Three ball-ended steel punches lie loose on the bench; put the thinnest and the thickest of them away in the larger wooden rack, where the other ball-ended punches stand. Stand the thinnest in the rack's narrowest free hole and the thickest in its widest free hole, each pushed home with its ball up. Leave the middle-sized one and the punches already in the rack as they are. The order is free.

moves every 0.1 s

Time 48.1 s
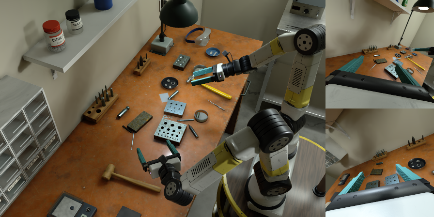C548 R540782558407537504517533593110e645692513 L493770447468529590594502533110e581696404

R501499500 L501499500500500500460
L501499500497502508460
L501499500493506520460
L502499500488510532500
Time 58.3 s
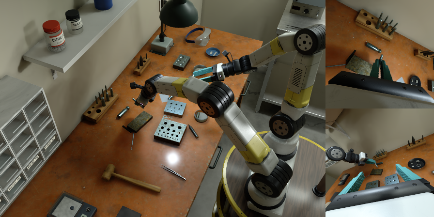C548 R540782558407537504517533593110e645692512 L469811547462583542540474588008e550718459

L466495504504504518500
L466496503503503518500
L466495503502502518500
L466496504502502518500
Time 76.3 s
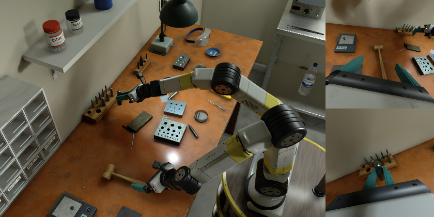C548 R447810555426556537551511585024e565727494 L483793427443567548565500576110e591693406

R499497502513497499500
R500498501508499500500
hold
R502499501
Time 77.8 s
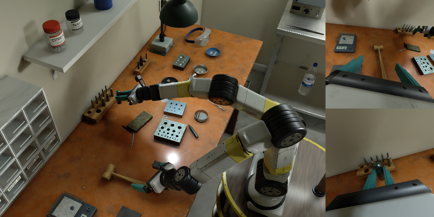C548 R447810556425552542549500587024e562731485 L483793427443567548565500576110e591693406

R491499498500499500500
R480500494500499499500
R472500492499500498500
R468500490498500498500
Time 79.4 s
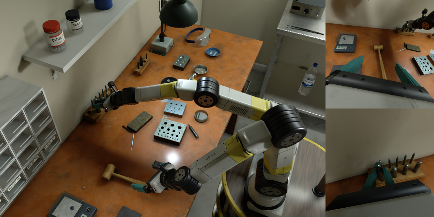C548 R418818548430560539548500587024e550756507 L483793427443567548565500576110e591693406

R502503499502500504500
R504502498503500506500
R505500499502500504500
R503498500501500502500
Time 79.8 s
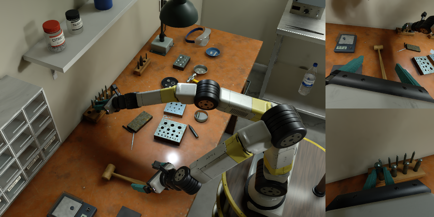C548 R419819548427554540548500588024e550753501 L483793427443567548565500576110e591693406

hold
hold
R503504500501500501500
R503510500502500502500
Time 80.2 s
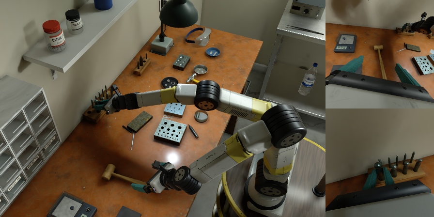C548 R419820548426554541548500588024e550754499 L483793427443567548565500576110e591693406

R502512500501500502500
R502508500
R503504500500500501500
hold
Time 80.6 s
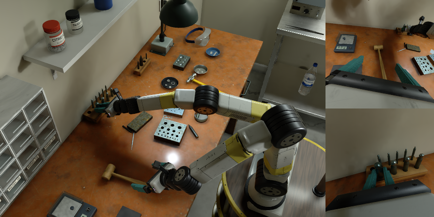C548 R419824548425552541548500588024e549756495 L483793427443567548565500576110e591693406

hold
hold
R502501500500500500515
hold
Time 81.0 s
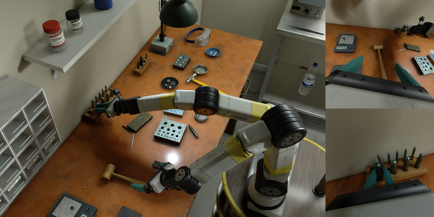C548 R419824548425551542548500588024e549757495 L483793427443567548565500576110e591693406

hold
hold
hold
hold
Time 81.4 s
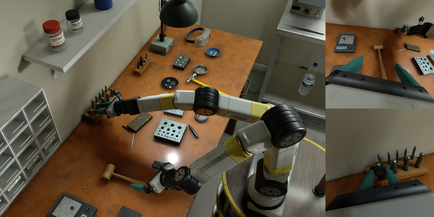C548 R419824548425551542548500588039e549757495 L483793427443567548565500576110e591693406

R505496499
R511490496
R516483492
R520477490
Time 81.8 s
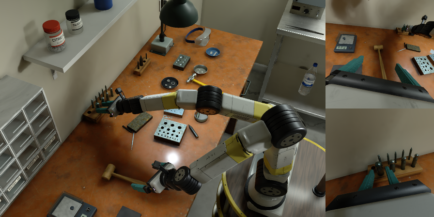C548 R424819545425551541548500588039e551751490 L483793427443567548565500576110e591693406

R523470489499500499515
R524466488498500497500
R525466488497500494540e523461513
R526467488496500491540e524463526
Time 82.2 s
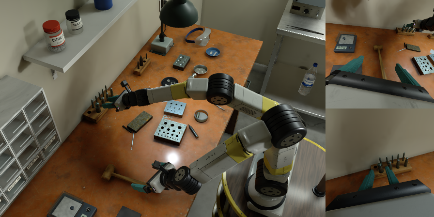C548 R433807541427555540548500588039e560734489 L483793427443567548565500576110e591693406

R524470488495500490540e522470532
R519475491495500491540e516481526
R513485494496500494530e508491517
R506494498
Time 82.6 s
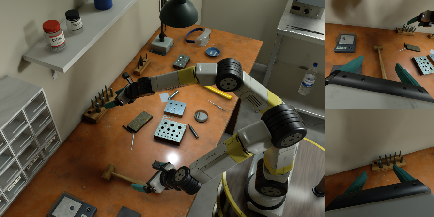C548 R441796536434566536548500588102e568724498 L483793427443567548565500576110e591693406

R502498500
hold
hold
hold
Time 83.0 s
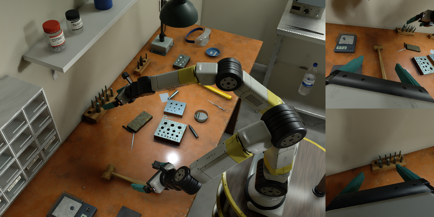C548 R440796536435567536548500588110e568724499 L483793427443567548565500576110e591693406

hold
hold
hold
hold
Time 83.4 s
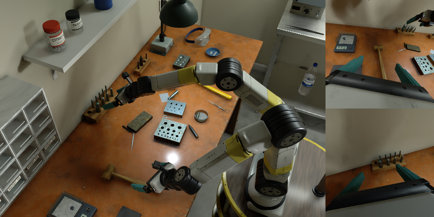C548 R440796536435567536548500588110e568724499 L483793427443567548565500576110e591693406

done
